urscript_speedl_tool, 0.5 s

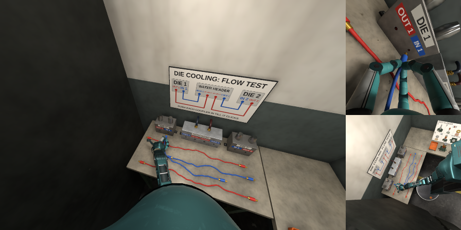R -63 800 481, 32 38 86, 88 -46 -12, 3, tips 0 -13 151, 3 2 147, -12 7 151. Base. Camera 852, 0 73 68, 100 0 0

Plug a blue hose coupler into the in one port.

speedl(in_tool([0.001, 0.000, 0.003, 0.00, 0.00, 0.00]), a=5)
rq_move(255)
set_thumb([0.000, 0.000, 0.000])
set_index([0.000, 0.000, 0.000])
set_middle([0.000, 0.000, 0.000])
set_base([0.000, 0.000, 0.000])
